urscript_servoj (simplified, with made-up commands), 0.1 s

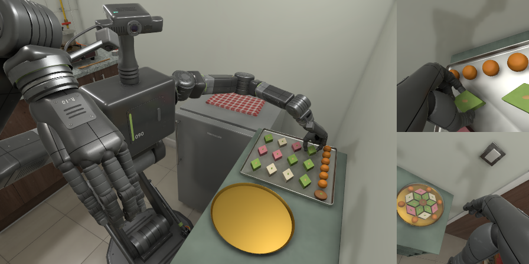R joints 121 55 -60 94 -94 113 -144, 424 -320 398, 0 0 -100, 100 0 0, 96, tips 15 -12 123, 21 106 124, 4 106 125, -13 107 122, -28 104 102. L joints 64 71 -59 92 49 -74 60, 524 506 26, 0 0 -100, -78 -63 0, 19, tips 15 -23 124, 15 -71 125, 6 -44 72, -10 -40 63, -21 -39 57. Torso joints 277. Base. Camera 669 -420 655, -53 63 -57, 76 66 2
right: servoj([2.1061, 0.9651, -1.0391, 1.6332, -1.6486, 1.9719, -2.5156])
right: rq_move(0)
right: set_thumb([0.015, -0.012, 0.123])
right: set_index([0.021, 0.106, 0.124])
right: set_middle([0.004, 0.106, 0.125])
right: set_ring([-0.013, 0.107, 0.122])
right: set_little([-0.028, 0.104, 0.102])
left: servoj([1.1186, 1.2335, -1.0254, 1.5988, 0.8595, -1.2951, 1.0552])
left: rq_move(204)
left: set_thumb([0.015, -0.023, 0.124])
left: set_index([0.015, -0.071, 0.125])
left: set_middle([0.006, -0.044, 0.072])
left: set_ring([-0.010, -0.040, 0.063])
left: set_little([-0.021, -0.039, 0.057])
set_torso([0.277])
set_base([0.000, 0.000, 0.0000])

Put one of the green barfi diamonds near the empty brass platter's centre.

right: servoj([2.1040, 0.9666, -1.0394, 1.6353, -1.6485, 1.9705, -2.5150])
left: servoj([1.1796, 1.2441, -1.0378, 1.6121, 0.9004, -1.3211, 1.0063])
left: rq_move(243)
left: set_thumb([0.016, -0.029, 0.123])
left: set_index([0.016, -0.066, 0.124])
left: set_middle([0.006, -0.044, 0.069])
left: set_ring([-0.010, -0.040, 0.061])
left: set_little([-0.020, -0.039, 0.054])
set_base([0.000, 0.000, -0.0001])
